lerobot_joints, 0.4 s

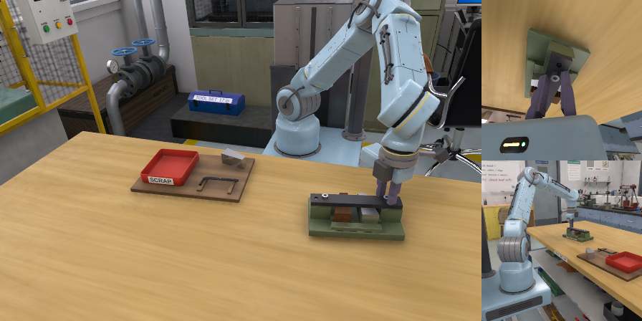R joints -60 38 -45 89 7 76 33, 520 287 79, 0 0 -100, 72 69 0, 20. Torso joints 363. Camera 1150 225 549, -78 -32 -53, -34 94 -7
{"j1.pos": -60.3, "j2.pos": 37.8, "j3.pos": -45.1, "j4.pos": 89.3, "j5.pos": 7.2, "j6.pos": 76.4, "j7.pos": 33.4, "grip.pos": 28, "t1.pos": 363.3}

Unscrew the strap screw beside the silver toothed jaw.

{"j1.pos": -67.6, "j2.pos": 44.8, "j3.pos": -62.1, "j4.pos": 89.7, "j5.pos": 16.9, "j6.pos": 83.9, "j7.pos": 75.2, "grip.pos": 28, "t1.pos": 364.5}
